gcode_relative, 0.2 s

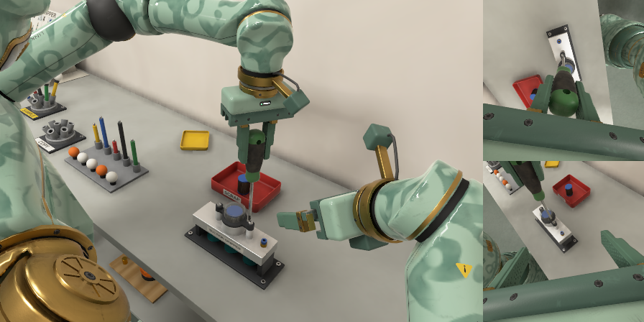R 431 -260 269, 25 71 -66, 94 -33 0, 110. L 443 -103 283, 0 0 -100, -94 34 0, 32. Base. Camera 80 -455 614, 57 60 -57, 75 -66 5

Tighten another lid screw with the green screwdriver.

T1 G91 G1 X0.0 Y0.0 Z0.0 A0.0 B0.0 C0.0 S110.0
T2 G91 G1 X-0.9 Y-0.1 Z0.6 A0.2 B0.2 C23.8 S21.6
